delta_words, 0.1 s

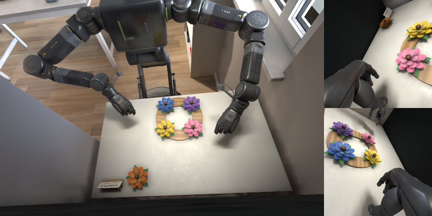R -274 762 423, 0 100 0, 77 0 -63, 32, tips 15 14 124, 15 79 125, 7 43 74, -10 40 66, -22 39 59. L 196 764 301, 0 100 1, 64 -1 77, 32, tips 15 -14 124, 15 -79 125, 6 -44 74, -10 -41 65, -22 -40 58. Base. Camera 868, -10 87 49, 99 12 0

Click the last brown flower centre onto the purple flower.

R right 0 tipaway 0 close 1t500500500i500499500m500500500r500500499l501500499 L right 3 near 5 tipnear 1 ccw 1t500500500i500500500m500500500r500501500l500500501 B500500500
